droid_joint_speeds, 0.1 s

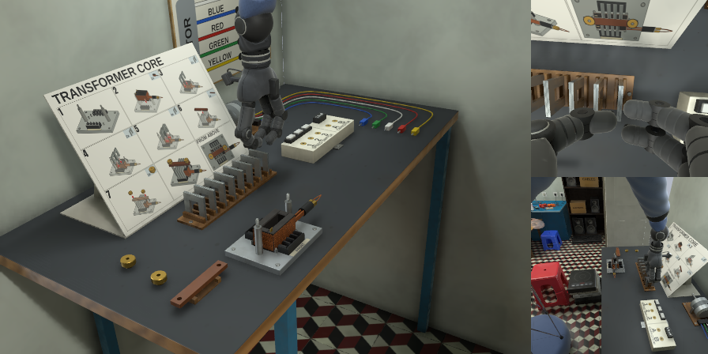R joints 7 123 -39 115 -50 17 -105, 419 -768 901, 0 0 -100, -84 -55 0, 5, tips 0 -14 159, 15 13 160, -15 13 160. Torso joints 620. Camera 833 262 1390, -34 -82 -46, -92 40 -5

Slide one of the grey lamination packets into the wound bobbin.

[-0.01, 0.00, 0.02, 0.00, -0.01, 0.00, 0.01, 0.97, 0.000, 0.000, 0.000, 0.000, 0.000, 0.000, 0.000, 0.000, 0.000, 0.000]
